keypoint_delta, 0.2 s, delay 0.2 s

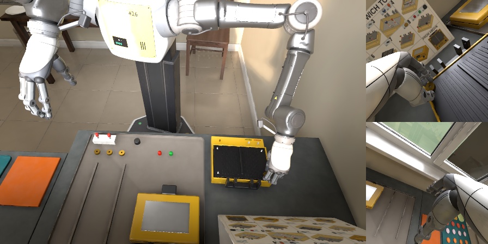R -319 394 412, 0 100 0, -30 0 -95, 104, tips 9 -10 133, 25 112 135, 7 113 135, -11 113 131. L 319 764 378, 0 100 0, 20 0 98, 20, tips 15 -31 134, 26 -68 136, 7 -67 135, -10 -45 64. Base. Camera 836, 0 77 64, 100 0 0

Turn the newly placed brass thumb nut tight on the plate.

R499500500501500500501500500 L499496500469499500536499500t500502500i500496500m500495500r500501504 B500500500
